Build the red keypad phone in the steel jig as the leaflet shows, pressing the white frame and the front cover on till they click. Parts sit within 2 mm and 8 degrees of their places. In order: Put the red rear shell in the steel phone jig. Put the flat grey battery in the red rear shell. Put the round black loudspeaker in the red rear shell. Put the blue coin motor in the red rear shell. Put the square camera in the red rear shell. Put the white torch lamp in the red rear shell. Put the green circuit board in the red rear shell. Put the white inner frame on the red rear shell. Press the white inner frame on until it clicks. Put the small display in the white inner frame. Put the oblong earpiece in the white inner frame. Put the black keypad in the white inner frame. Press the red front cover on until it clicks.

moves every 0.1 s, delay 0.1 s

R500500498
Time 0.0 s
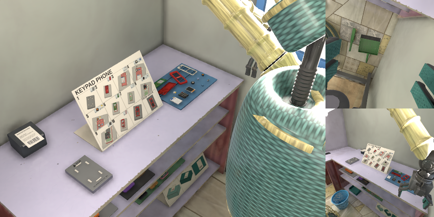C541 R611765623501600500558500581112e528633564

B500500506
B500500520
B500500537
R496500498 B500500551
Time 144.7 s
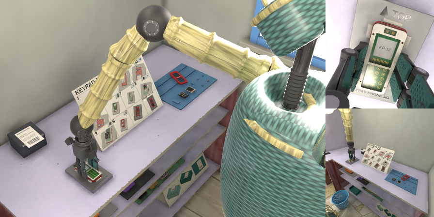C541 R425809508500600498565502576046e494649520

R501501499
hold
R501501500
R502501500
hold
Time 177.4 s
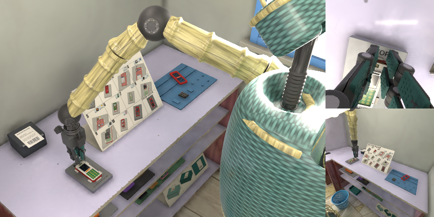C541 R412805519501600500564499577016e495657528

R499507499500501500500
hold
hold
hold
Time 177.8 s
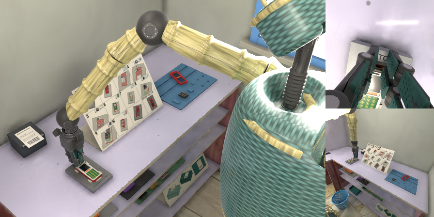C541 R411807519501600500565499576016e494658528

hold
hold
hold
R501501500
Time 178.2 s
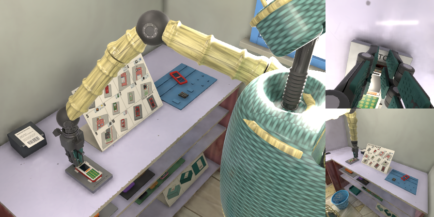C541 R412807519501600500565499576016e494658528

R502501500
R503500500
hold
hold
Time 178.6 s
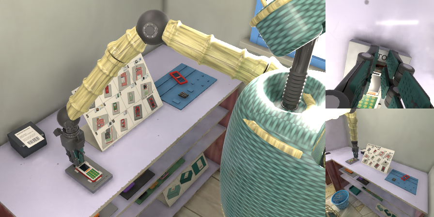C541 R412807519501600500565499576016e495658529

hold
R500502499
R500503498
R500503498
hold
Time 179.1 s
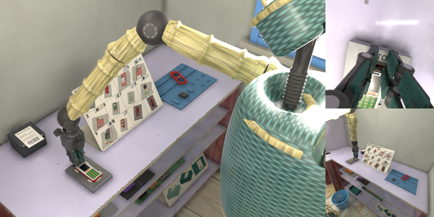C541 R412808519501600500565499576016e494658528

hold
hold
R501500500
hold
hold
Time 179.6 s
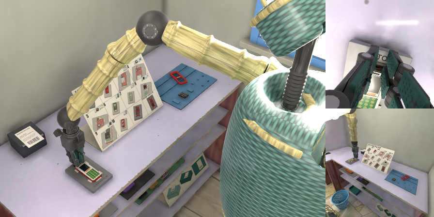C541 R412808519501600500565499576016e494658528

hold
R501500499500500500510
R501500499500500500505
hold
hold
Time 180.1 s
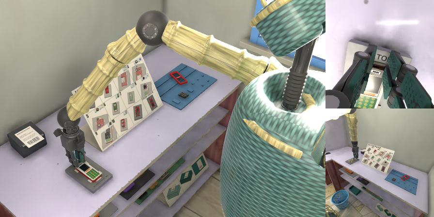C541 R412808519501600500565499576021e494658529

hold
hold
R500494498
R502488499500500500522
R507488501
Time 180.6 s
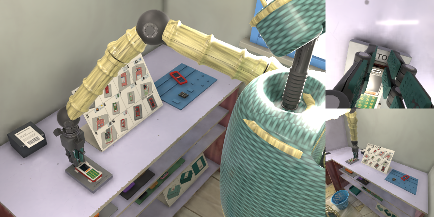C541 R412805519501600500565499576021e495656529

R515492502
R523496505
R529499508500499500500
R535501511e510493518
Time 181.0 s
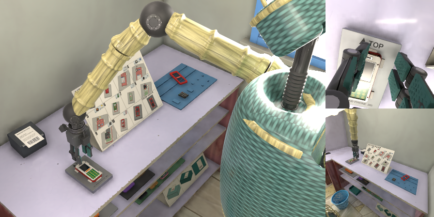C541 R421803522501600500565500576043e498649531

R540501515e512491520
R544500520500500500500e513490521
R546500525e515491524
R545501530e517494527
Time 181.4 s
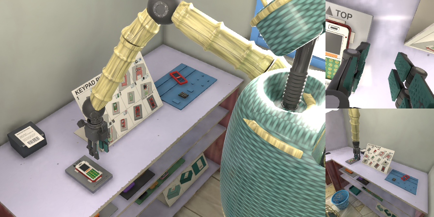C541 R440803531500600500564500576043e505641537

R542501534e518497530
R539500538e519499533
R537501540e520501535
R536502540e521503535
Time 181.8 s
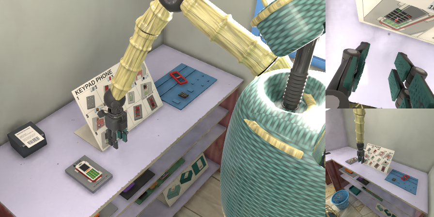C541 R457803547500600500565500576043e514636549

R535501541e522503535
R535500541e524504535
R535500542e525505535
R536500542e527506535
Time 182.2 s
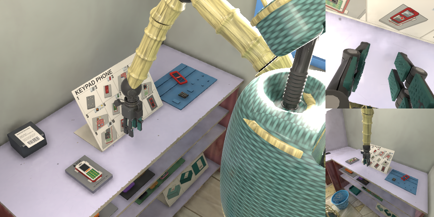C541 R472803565500600499564500576043e526634562

R535500542e528507535
R535501542e529509534
R534501542501499500500e531509533
R533500542e533510533
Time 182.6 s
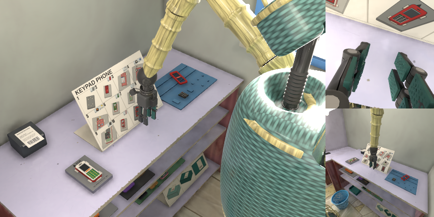C541 R488803584500600499564500577043e540634575

R534500542e534511532
R534500542e535512531
R534500542e535513529
R532500541e537514528
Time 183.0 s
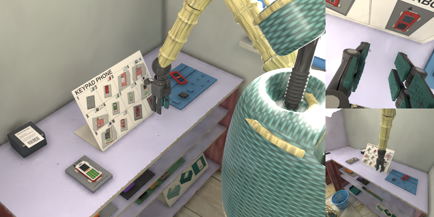C541 R503803603499600499564501577043e556636587

R532501541e539515528
R530501540e542516527
R527500538e544516526
R523500533e544516524
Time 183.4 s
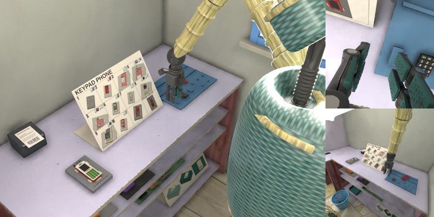C541 R518804623499600499564501577043e571639596

R520498526e542517522
R517497519e539518520
R514499515501500499500e536519519
R510508513
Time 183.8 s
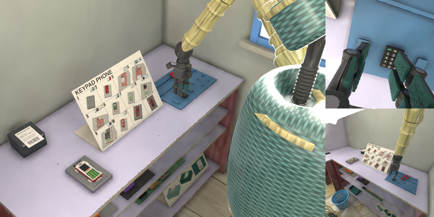C541 R526803633500600500564500577043e580641599

R507515511
R505515506
R502510502
R500505499
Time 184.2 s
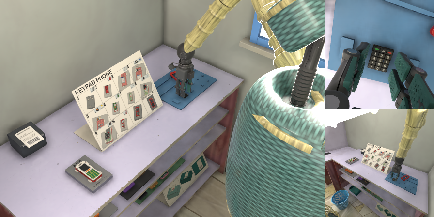C541 R529808636500600500564500577043e581645602

hold
hold
hold
hold
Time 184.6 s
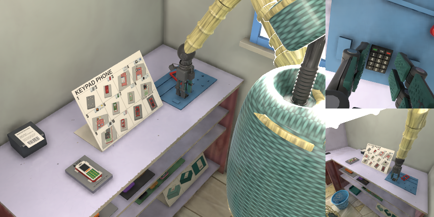C541 R528808636500600500564500577043e580645602

hold
R499501499
R498501499
hold
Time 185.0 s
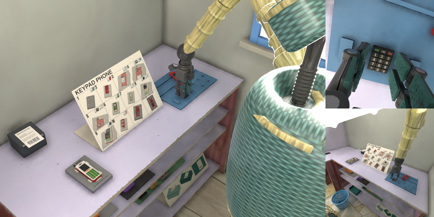C541 R528808636501600500564500577043e580645602

hold
hold
hold
R499501497
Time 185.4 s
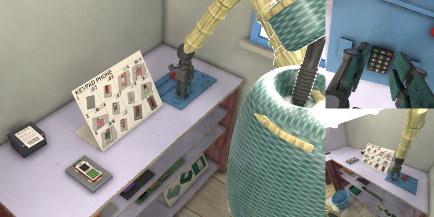C541 R528808636500600500564500577043e580645602

R500503498
R501505498
R500505499
R500504499
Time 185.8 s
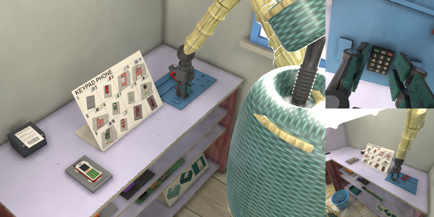C541 R528810636500600500564500577043e579646602

R500503499
hold
hold
R499500498500500500487
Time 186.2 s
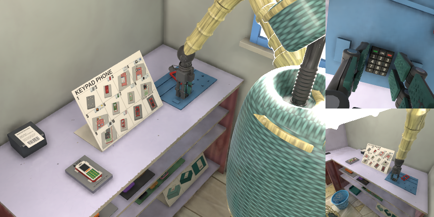C541 R529811636500600500564500577043e579647602

hold
hold
hold
hold
R499500498500500500496
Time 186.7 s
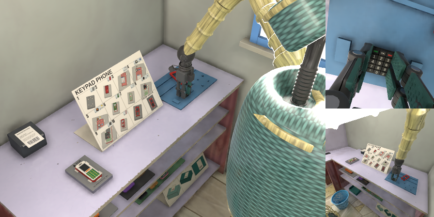C541 R528811636500600500564500577033e579647602

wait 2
R499494498
R498488497
R495484493
R491484487
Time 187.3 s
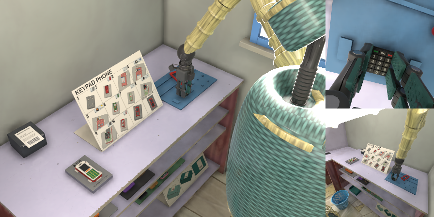C541 R528807636500600500564500577033e580643601

R485490479
R480496474e499505502
R476500469e495507502
R474500464
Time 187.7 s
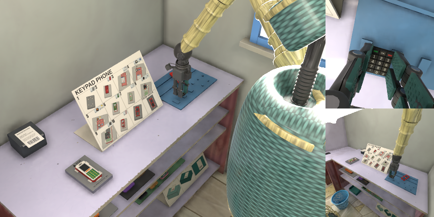C541 R522803627501600500564500577033e572639596

R471500460
R468500457
R467501456
R468501456e481504492
